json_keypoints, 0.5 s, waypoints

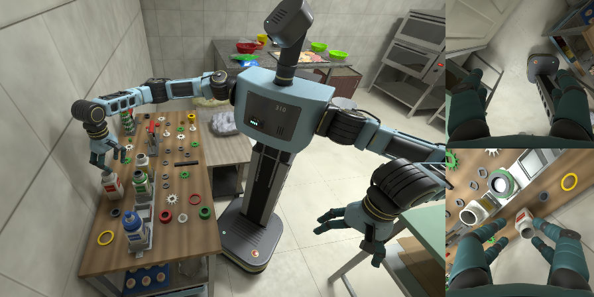R 508 -425 1063, 0 1 -100, 100 10 0, 39, tips 18 -28 131, 19 27 131, -19 28 130, -19 -28 131. L 362 340 1140, 0 0 -100, 0 -100 0, 112, tips 19 66 131, 19 -66 131, -19 -66 131, -19 66 131. Base. Camera 733 192 1628, -64 -39 -66, -56 83 5
{"right": {"points": [508.2, -426.1, 1182.8, 478.4, -427.8, 1062.9, 537.4, -422.0, 1062.8], "thumb": [18.3, -28.1, 130.7], "index": [18.6, 27.4, 130.6], "middle": [-18.6, 28.2, 130.4], "ring": [-18.6, -27.8, 130.7]}, "left": {"points": [362.0, 340.3, 1259.9, 361.9, 274.5, 1139.9, 361.9, 406.2, 1140.0], "thumb": [18.6, 66.1, 131.0], "index": [18.6, -66.1, 131.0], "middle": [-18.6, -66.1, 131.0], "ring": [-18.6, 66.1, 131.0]}, "base": [0.0, 0.0, 0.000]}

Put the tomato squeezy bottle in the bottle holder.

{"right": {"points": [530.5, -461.6, 1153.9, 501.3, -464.3, 1033.8, 560.3, -458.6, 1034.0], "thumb": [18.2, -28.0, 130.7], "index": [18.6, 27.2, 130.7], "middle": [-18.6, 28.0, 130.4], "ring": [-18.6, -27.6, 130.7]}}
